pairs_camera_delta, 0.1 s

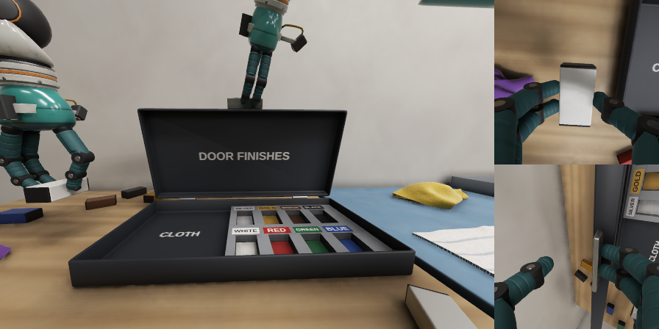R 5 -165 384, -24 74 63, 3 66 -75, 49, tips 0 -34 146, 12 33 147, -12 31 146. L -321 29 279, 0 97 24, 100 -1 5, 31, tips 0 24 145, 12 -24 146, -12 -24 146. Base. Camera 192, 0 -99 -14

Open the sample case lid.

R: position x=-2 y=-11 z=+47 rotation rx=+0.5 ry=+0.0 rz=+0.4 grip=-2 thumb thumb_x=+0 thumb_y=+0 thumb_z=+0 index index_x=+0 index_y=-1 index_z=+0 middle middle_x=+0 middle_y=-2 middle_z=+0 | L: position x=+0 y=+0 z=+0 grip=-15 thumb thumb_x=+0 thumb_y=-9 thumb_z=-3 index index_x=+0 index_y=+7 index_z=-2 middle middle_x=+0 middle_y=+7 middle_z=-2 | base forward=+0 left=+0 turn_left=+0.0
